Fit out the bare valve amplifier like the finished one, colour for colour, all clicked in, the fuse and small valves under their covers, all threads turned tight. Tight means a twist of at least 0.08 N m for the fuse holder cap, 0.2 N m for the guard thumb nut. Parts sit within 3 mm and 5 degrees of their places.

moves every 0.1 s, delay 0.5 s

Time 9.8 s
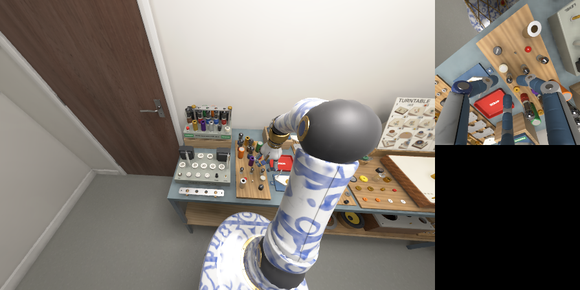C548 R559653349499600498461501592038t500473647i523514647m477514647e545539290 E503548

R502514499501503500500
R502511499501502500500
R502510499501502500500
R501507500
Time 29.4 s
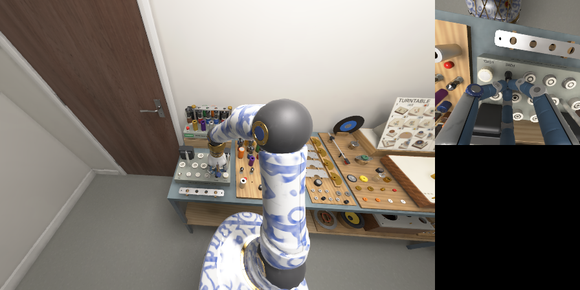C548 R498661346500600500408500539001t500491645i508504646m494504646e528542295 E503548

hold
hold
hold
Rt500504498i495497497m504498498
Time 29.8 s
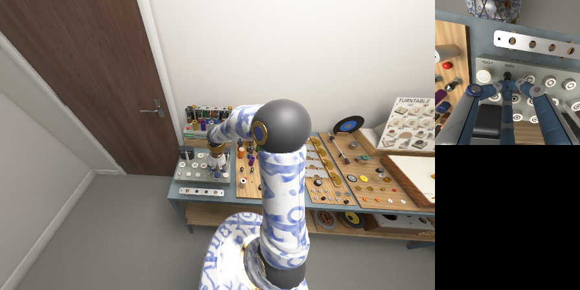C548 R498662346500600500408500539001t500491645i508504646m493503646e528543296 E503548

Rt500501500i499500500m501500500
Rt500499500i501500500m499500500
Rt500498500i502501500m499501500
Rt500498500m498501500
Rt500497500i502501500m498501500
Rt500491500i507504500m491506499
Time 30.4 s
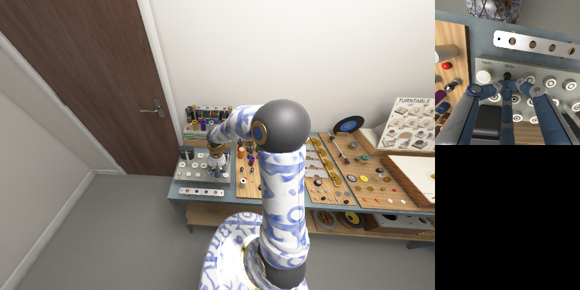C548 R498662346500600500408500539001t500491645i508504646m493503646e528543296 E503548

Rt500493501m492505500
hold
Rt500498501i503502501
R500494500
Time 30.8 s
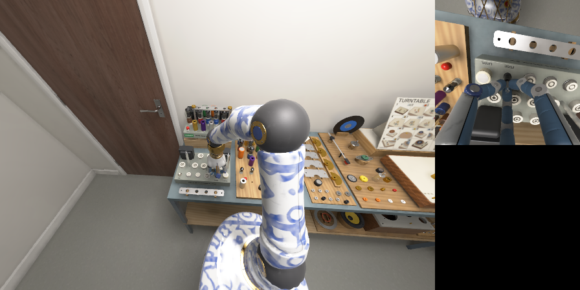C548 R498663346500600500408500539006t500488646i510506646m491504647e528543296 E503548

R500483500m499501500
R498480501498500497500
R494488502496500492500
R491498504494500487500
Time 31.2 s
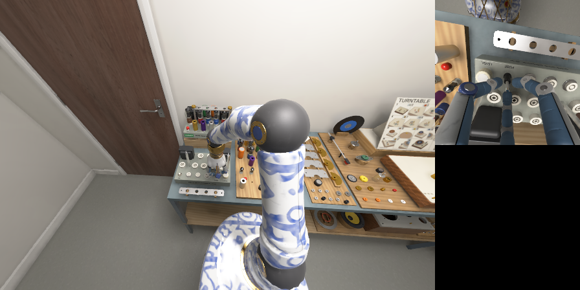C548 R498663346500600500408500539021t500481647i516509646m484509646e528543296 E503548

R490502505493500484500
R491502504494500485500
R492502503495500488500
R495503502497500492500
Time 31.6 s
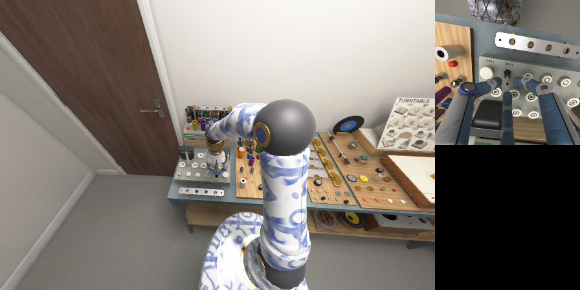C548 R497657346503600498408503539023t500480647i517510647m483510646e528542294 E503548

R498505501
R499507501
R500509500
R500509500
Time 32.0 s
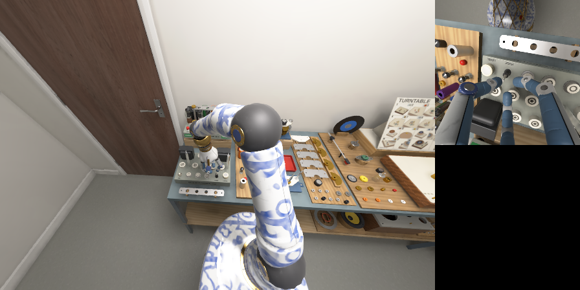C548 R494657347526596489412528538024t500480647i517510647m483510646e517549302 E503548

R500510499t500499500
R500513500
R501515500
R501515500t500497502
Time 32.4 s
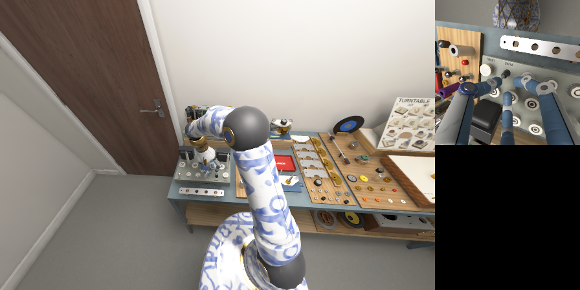C548 R493660348529595488413531537023t500481647i517510647m483510646e515552304 E503548

R501516500
R500514500t500498502
hold
Rt500499503
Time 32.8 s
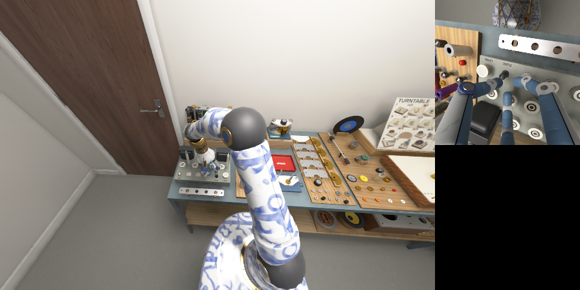C548 R493662348529595488413532537023t500481645i517510647m483510646e514553305 E503548

hold
hold
R501501499t500499503
R502491499t500495504i504502500m497502500
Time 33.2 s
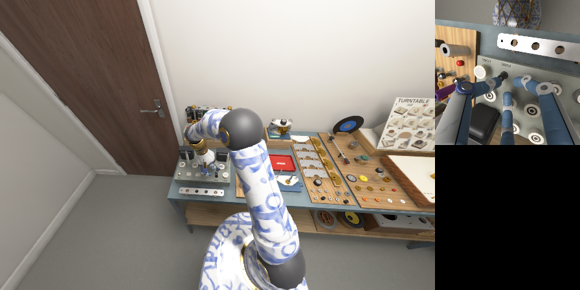C548 R493665348530595488413532537024t500480645i517510647m483510646e513554307 E503548

R508482496500498503500t500493503i505503500m496503500
R515477490500496504500t500494500
R527483481501493505500t500498498
R538490475501490506500t500501498
R544494472501488507500m499500500
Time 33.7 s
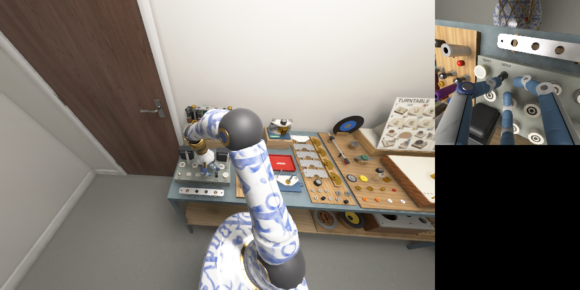C548 R493664348530595488413532537024t500480647i517510647m483510646e513554306 E503548

R546497473500487507500t500501499
R548500478500487507500
R551503483501487507500
R553508490501487506500
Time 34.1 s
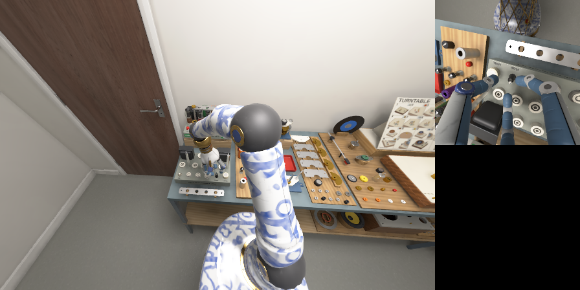C548 R499657344526596490409528532035t500473648i521512647m479513646e521546298 E503548

R552512496500487506500
R552515503500487506500
R551516506501488506500
R546518505501489505500
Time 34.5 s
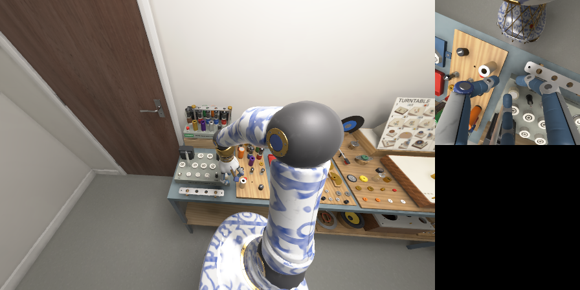C548 R521656333515599496402516513034t500475647i522513647m478513646e535536281 E503548

R538520505501490505500
R524521503
R511519502
R503512501500499499500
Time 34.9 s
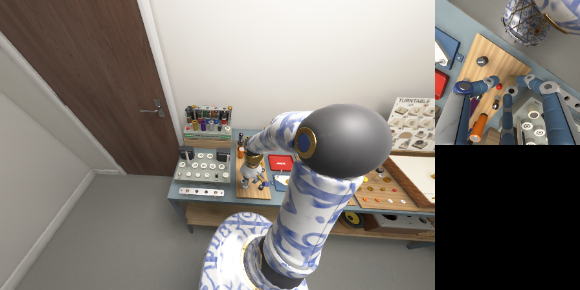C548 R543661332506600499400506494034t500475646i522513647m478513646e544536283 E503548

R501505500
hold
hold
hold
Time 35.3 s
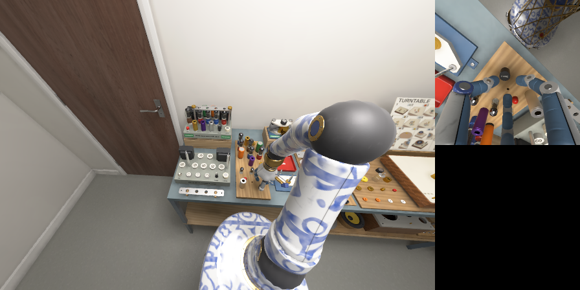C548 R556669334499600500401499484034t500475646i522513647m478513646e550539289 E503548

R500507500
R500514500
R500516500
R500513499
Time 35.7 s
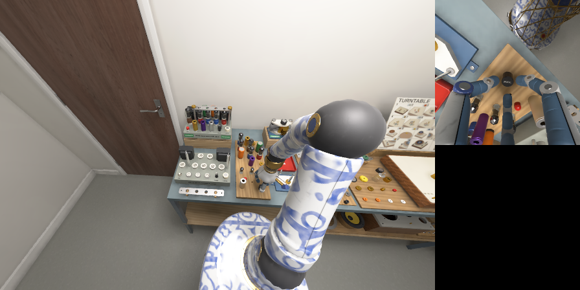C548 R557672334500600500401500483034t500475646i522513647m478513646e551540292 E503548

R499507499
hold
hold
hold
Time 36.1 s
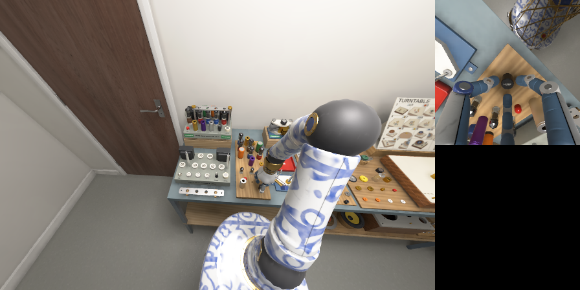C548 R557675334500600500401500483034t500475646i522513647m478513646e552542294 E503548

Rt500505500i495497500m504498500
hold
Rm504498500
Rt500505500i495497500m504497500
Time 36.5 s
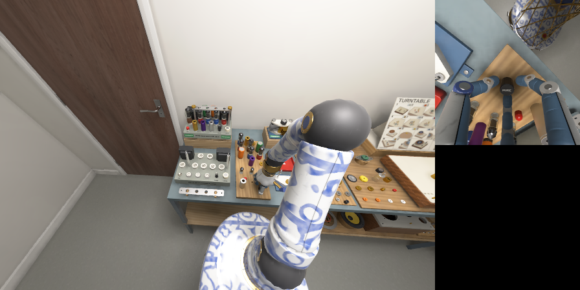C548 R557678334500600500401500483034t500475646i522513647m478513646e552543297 E503548

Rt500505500i495497500m504497500
Rt500505500i495497500m504497500
Rt500504498i494496497m505497497
Rt500511494i485491490m516491491
Rt500519489i476485483m524486484
